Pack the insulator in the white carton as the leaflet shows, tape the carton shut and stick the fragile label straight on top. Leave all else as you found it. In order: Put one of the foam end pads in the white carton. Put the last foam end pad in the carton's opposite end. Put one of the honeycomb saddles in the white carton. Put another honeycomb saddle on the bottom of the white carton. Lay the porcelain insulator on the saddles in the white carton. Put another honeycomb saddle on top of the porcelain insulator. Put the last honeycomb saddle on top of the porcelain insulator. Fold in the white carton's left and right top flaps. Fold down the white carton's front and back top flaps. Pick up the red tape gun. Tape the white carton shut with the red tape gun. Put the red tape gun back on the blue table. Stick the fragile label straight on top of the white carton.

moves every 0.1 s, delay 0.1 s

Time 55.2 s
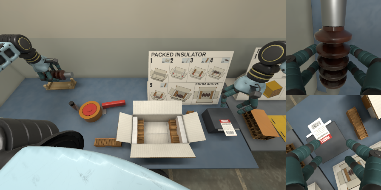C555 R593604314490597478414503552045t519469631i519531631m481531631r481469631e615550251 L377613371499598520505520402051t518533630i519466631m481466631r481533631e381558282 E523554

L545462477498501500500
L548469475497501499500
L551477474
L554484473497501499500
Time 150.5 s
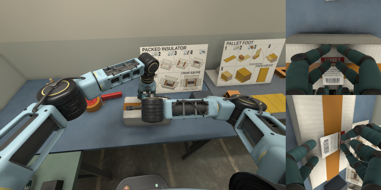C550 R505617332499582558498442582063t519458630i519538631m481538631r481459631e581582304 L505623351500600501600500502010t519514631i519487631m481488631r481512631e445564302 E494550

R500486485t500504501i500496500m500496500r500505500 Lm500494503
R500486485t500511500i500490499m500490499r500514499
Rt500504500i500501500m500501500r500505500 Lr500507503
Rt500501500i500501500m500502500r500502500
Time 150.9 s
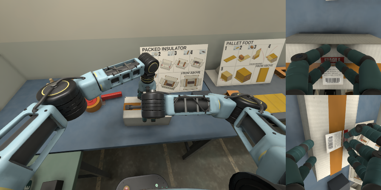C550 R505614329498585553498447585059t519459631i519535631m481535631r481460631e581581304 L505623351500600501600500502010t519514631i519487631m481487631r481512631e445564302 E494550

Rt500499500i500506500m500506500
Rt500501500i500503500m500503500 Lm500493502
Lr500508502
hold
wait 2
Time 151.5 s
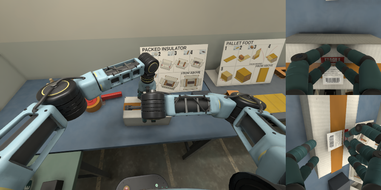C550 R505613327499585553498447585059t519462631i519537631m481537631r481462631e580581305 L505623351500600501600500502010t519514631i519487631m481488631r481513631e445564302 E494550

R499500499 Lr500508502
hold
Lm500492502
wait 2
R510496498
R521492497 L499502499
R535487496 L499495497e499495502
